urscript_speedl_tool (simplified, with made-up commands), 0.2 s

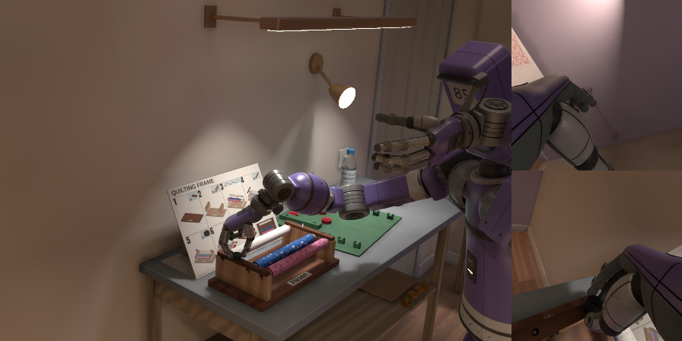R -21 684 1393, 0 100 -1, -100 0 -1, 19, tips 13 30 124, 24 64 125, 6 64 125, -10 41 57. L 223 216 914, -98 0 20, 19 -28 94, 96, tips 15 12 123, 21 -106 124, 4 -106 125, -13 -107 122. Base. Camera 805, 1 30 95, 100 -4 0

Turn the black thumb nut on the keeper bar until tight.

right: speedl(in_tool([0.000, -0.003, 0.003, 0.00, 0.00, 0.00]), a=5)
right: rq_move(240)
right: set_thumb([-0.011, -0.048, 0.011])
right: set_index([0.003, 0.016, 0.005])
right: set_middle([0.001, 0.020, 0.007])
right: set_ring([0.000, 0.000, 0.000])
left: speedl(in_tool([0.000, 0.000, 0.000, 0.00, 0.00, 0.00]), a=5)
left: rq_move(0)
left: set_thumb([0.000, 0.000, 0.000])
left: set_index([0.000, 0.000, 0.000])
left: set_middle([0.000, 0.000, 0.000])
left: set_ring([0.000, 0.000, 0.000])
set_base([0.000, 0.000, 0.00])
